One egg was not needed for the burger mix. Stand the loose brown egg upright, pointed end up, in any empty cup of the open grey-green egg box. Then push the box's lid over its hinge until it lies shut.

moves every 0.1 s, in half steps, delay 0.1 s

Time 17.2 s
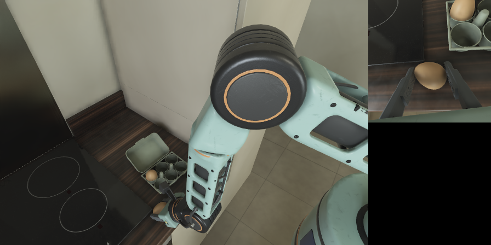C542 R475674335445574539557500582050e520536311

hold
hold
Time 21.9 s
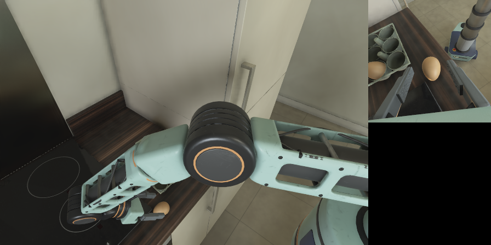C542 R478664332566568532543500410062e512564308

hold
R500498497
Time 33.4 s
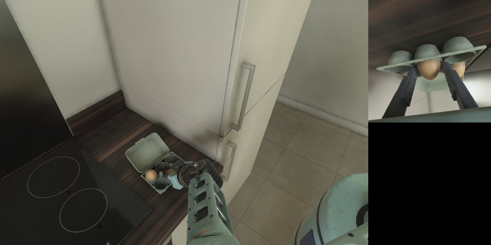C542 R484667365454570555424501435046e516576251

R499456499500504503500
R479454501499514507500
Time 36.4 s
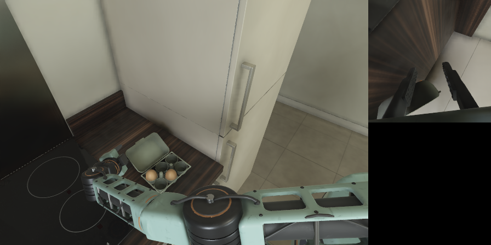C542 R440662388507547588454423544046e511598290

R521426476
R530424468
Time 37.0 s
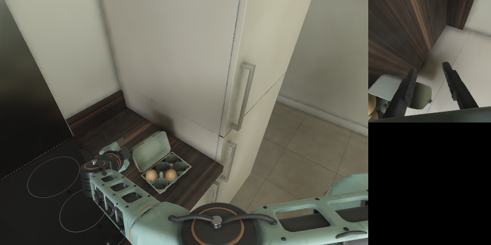C542 R447647381506547588454423544046e511584270

R567472443
R570488443
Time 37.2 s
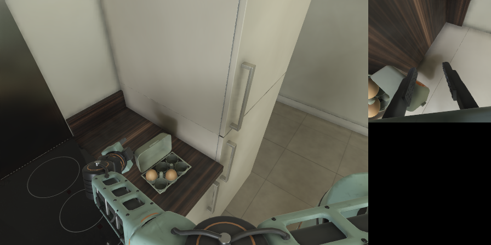C542 R451644377506547588454423544046e512580263

R571502444
R570514445
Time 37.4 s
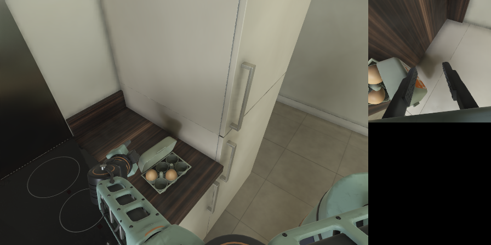C542 R456643373506547588454423544046e514578256

R570524448
R561530454
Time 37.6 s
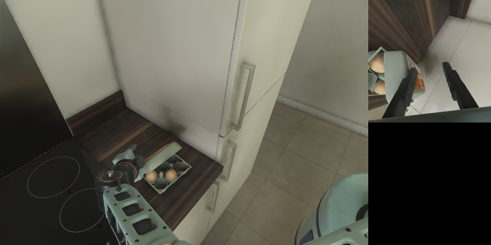C542 R463644369507547588454423544046e517578250

R550534462
R531524475
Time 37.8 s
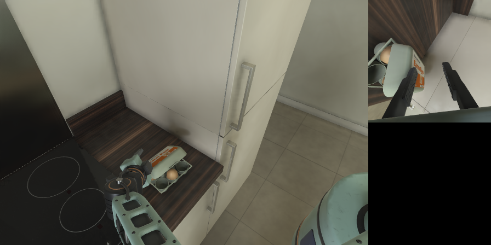C542 R467647365507547588454423544046e519579246

hold
R506504494
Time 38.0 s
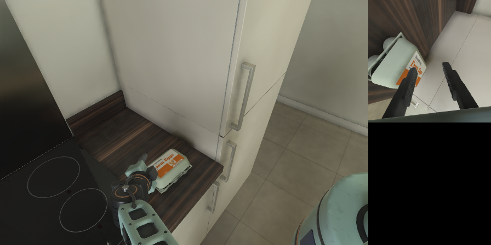C542 R470649363507547588454423544046e520580244

hold
hold
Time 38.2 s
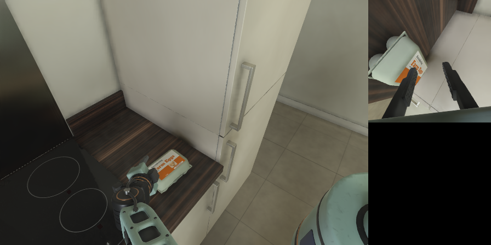C542 R470649363507547588454423544046e520580244

hold
R497470483494500500516
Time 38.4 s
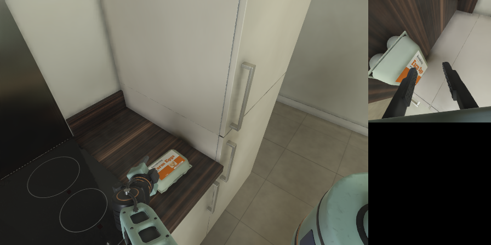C542 R470649362507547588454423544046e520580244

R492440463489500500500
R486412435479500501500
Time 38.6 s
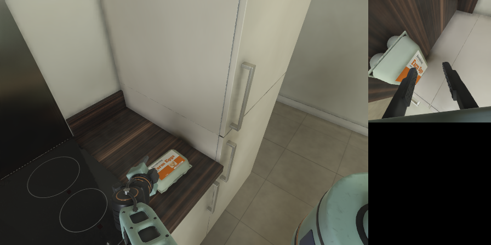C542 R469646361507549587454424546046e520576243

R487406415469500503500
R485414411463500503500
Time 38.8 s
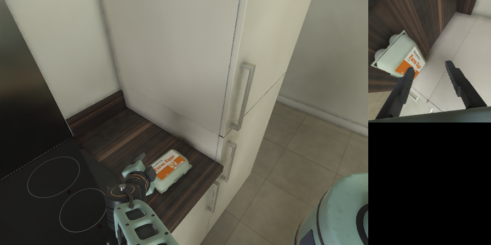C542 R468639355506554584454427551062e522565242

R488428416463500503500
R492452441473500501500
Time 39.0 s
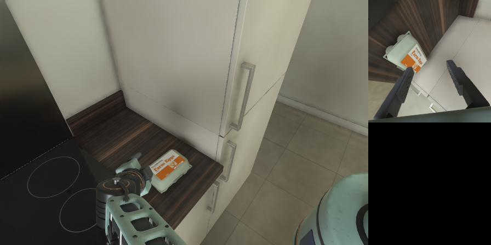C542 R467633348506563578454432558062e524553242

hold
hold
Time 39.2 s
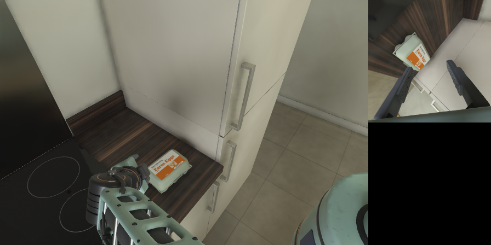C542 R467630344505567574454436562062e525547243

hold
hold
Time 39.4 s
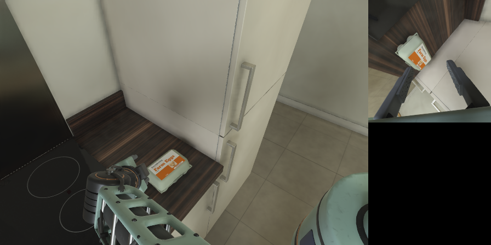C542 R466630344506568573455436562062e526546243

hold
hold
hold
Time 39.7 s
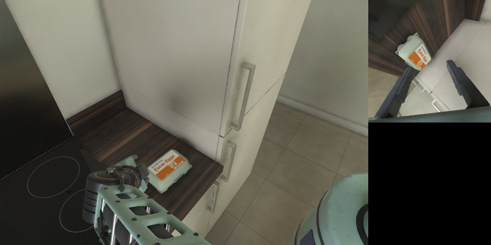C542 R466630344506568573455436562062e526546243

R500500500
hold
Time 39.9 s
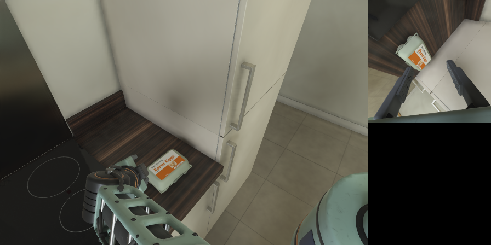C542 R466630344506568573454436562062e526546243

R501498499
hold
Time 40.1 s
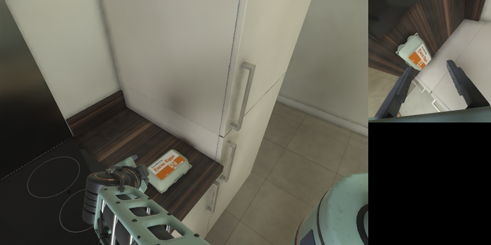C542 R467629343505568573454436562062e526546243

hold
hold
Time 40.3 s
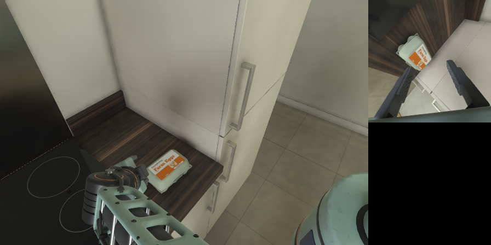C542 R466630343506568573454436562062e526546243

hold
hold
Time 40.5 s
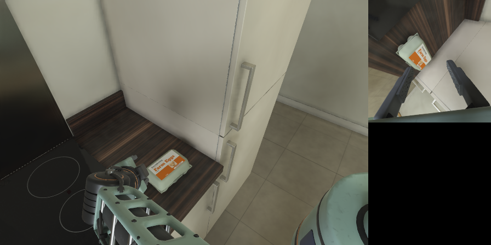C542 R466630343506568573455436562062e526546243

hold
hold
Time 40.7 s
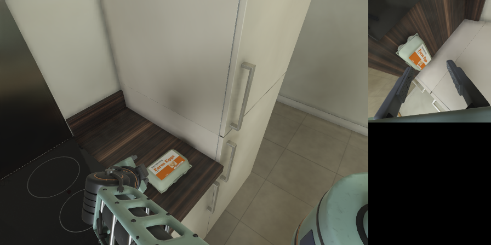C542 R466630343506568573455436562062e526546243

hold
hold
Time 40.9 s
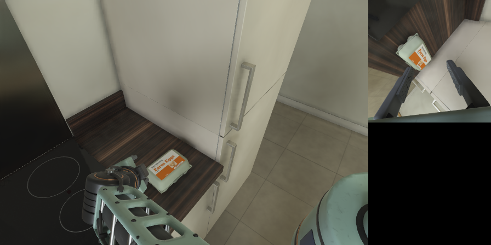C542 R466630343506568573455436562062e526546243

hold
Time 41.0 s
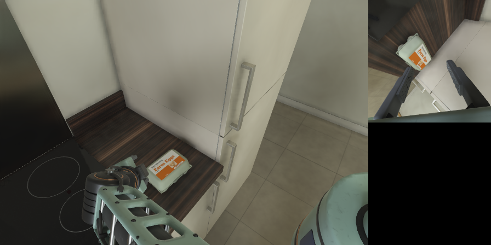C542 R466630343506568573455436562062e526546243

hold
hold
hold
hold
hold
hold
hold
hold
hold
R503498500
done
